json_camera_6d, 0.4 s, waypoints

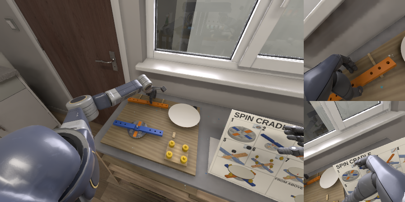R 376 107 333, -57 6 82, 77 -32 55, 96, tips 15 -12 123, 21 106 124, 4 106 125, -13 107 122, -28 104 102. L 4 -12 840, 0 74 68, -27 65 -71, 44, tips 15 -17 124, 23 -76 126, 6 -76 125, -10 -40 66, -22 -39 60. Base. Head 29 43. Camera 643, 0 -73 -68
{"right": {"position": [0.376, 0.107, 0.333], "rotation": [-0.298, -0.945, -0.136, 0.768, -0.322, 0.554], "gripper": 0.096, "thumb": [0.015, -0.012, 0.123], "index": [0.021, 0.106, 0.124], "middle": [0.004, 0.106, 0.125], "ring": [-0.013, 0.107, 0.122], "little": [-0.028, 0.104, 0.102]}, "left": {"position": [0.004, -0.012, 0.840], "rotation": [0.963, 0.184, -0.199, -0.271, 0.651, -0.709], "gripper": 0.044, "thumb": [0.015, -0.017, 0.124], "index": [0.023, -0.076, 0.126], "middle": [0.006, -0.076, 0.125], "ring": [-0.010, -0.040, 0.066], "little": [-0.022, -0.039, 0.060]}, "base": [0.000, 0.000, 0.000], "head": [0.510, 0.745]}

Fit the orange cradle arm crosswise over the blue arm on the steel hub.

{"right": {"position": [0.376, 0.107, 0.333], "rotation": [-0.299, -0.945, -0.136, 0.768, -0.323, 0.554], "gripper": 0.096, "thumb": [0.015, -0.012, 0.123], "index": [0.021, 0.106, 0.124], "middle": [0.004, 0.106, 0.125], "ring": [-0.013, 0.107, 0.122], "little": [-0.028, 0.104, 0.102]}, "left": {"position": [0.003, 0.013, 0.863], "rotation": [0.963, 0.184, -0.197, -0.270, 0.653, -0.708], "gripper": 0.044, "thumb": [0.015, -0.017, 0.124], "index": [0.023, -0.076, 0.126], "middle": [0.006, -0.076, 0.125], "ring": [-0.010, -0.041, 0.065], "little": [-0.021, -0.039, 0.059]}, "base": [0.000, 0.000, 0.000], "head": [0.510, 0.745]}
